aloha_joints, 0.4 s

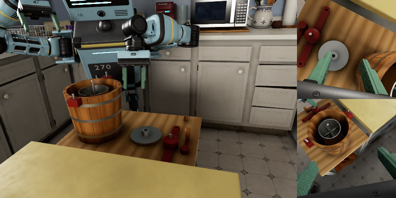R joints 144 54 -47 119 -76 102 30, 438 -220 414, 55 33 -77, 63 -77 11, 110. L joints 138 28 -83 87 -98 86 49, 650 121 220, 39 -8 -92, -17 -99 2, 52. Torso joints 243. Base. Camera 1367 116 477, -91 7 -40, 10 99 -5
[2.405, 0.491, -1.455, 1.511, -1.713, 1.504, 0.859, 0.47, 2.518, 0.951, -0.828, 2.075, -1.335, 1.777, 0.520, 1.00, 0.243, 0.000, 0.000, 0.000]

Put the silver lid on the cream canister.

[2.246, 0.653, -1.485, 1.655, -1.796, 1.344, 0.731, 0.47, 2.518, 0.951, -0.829, 2.074, -1.335, 1.777, 0.520, 1.00, 0.243, 0.000, 0.000, 0.000]
